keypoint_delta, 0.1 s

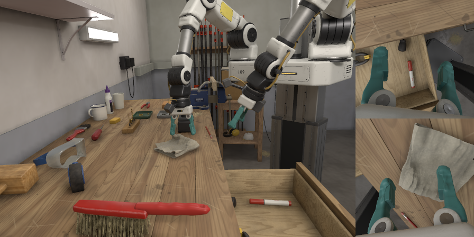R 4 278 874, 2 100 -8, -98 4 22, 60. L 178 224 789, -40 88 24, 51 0 86, 72. Camera 1238, -1 25 97, 100 5 0

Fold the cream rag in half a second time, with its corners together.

R482493520507500511503500472 L500500500502500504497500496
